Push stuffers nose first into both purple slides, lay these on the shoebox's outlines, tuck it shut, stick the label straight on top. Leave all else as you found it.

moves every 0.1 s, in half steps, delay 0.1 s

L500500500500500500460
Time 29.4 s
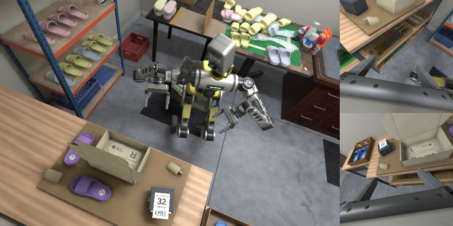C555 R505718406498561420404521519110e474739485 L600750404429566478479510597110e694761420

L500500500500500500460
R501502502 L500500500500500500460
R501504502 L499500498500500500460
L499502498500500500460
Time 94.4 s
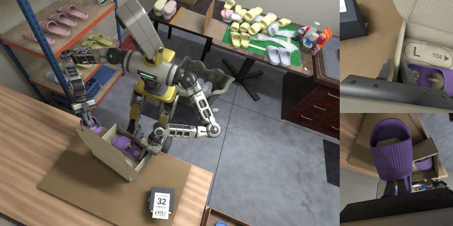C555 R416739386525577441582515555007e370709482 L492764346468581451417500555027e582723379

hold
hold
hold
L498500496500496500500
L493500492500494500500
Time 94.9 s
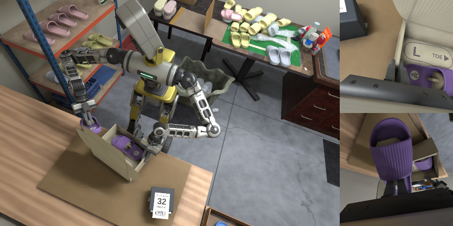C555 R416739386525577441582515555007e370709482 L492764346468581451416500555009e582723379

L491500487500490500500
L490500485500486500500
L491500489500482500500
L495500496500482500500
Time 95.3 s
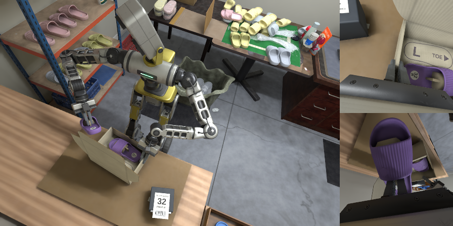C555 R416739386525577441582515555007e370709482 L490764344472581448412500547009e578724377

L500500504500484500500
L504500511500486500500
L504500511500488500500
L504500507500492500500
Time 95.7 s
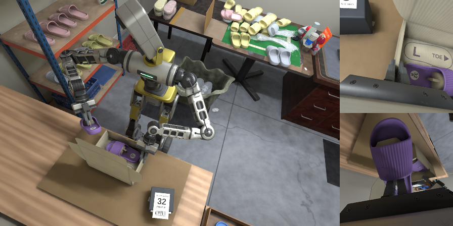C555 R416739386525577441582515555007e370709482 L490764345478581445407500537009e574726377

L502500504
hold
hold
L500500500500500500519
hold
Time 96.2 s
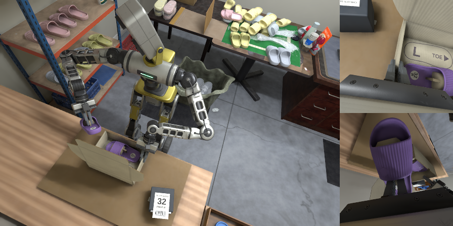C555 R416739386525577441582515555007e370709482 L491764346479581445406500534009e574727377

hold
hold
L501490502
R502500499 L502474508
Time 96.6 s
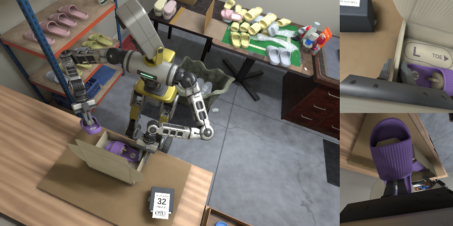C555 R416739386525577441582515555007e370709482 L491764346480581445406500534028e574727377

R510500490502496504500 L503456510498506496500
R525502475508492510500 L504442511498512492500
R544506455511486517500 L505440509498522488500
R564506438518478524500 L502450504498534483500
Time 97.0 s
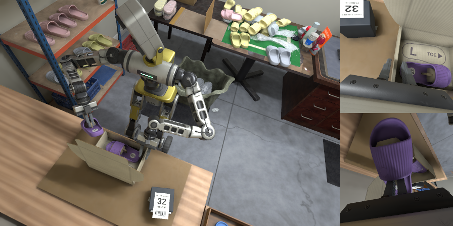C555 R420739382524580445579517559007e371713475 L491753348479581445409504541028e573723375

R577506424521472530500 L502460499496544480500
R582508416523468533500 L501464497495548478500
R583512415524466530500 L499464498494548476500
R583514413523466526500 L499466498493546479500
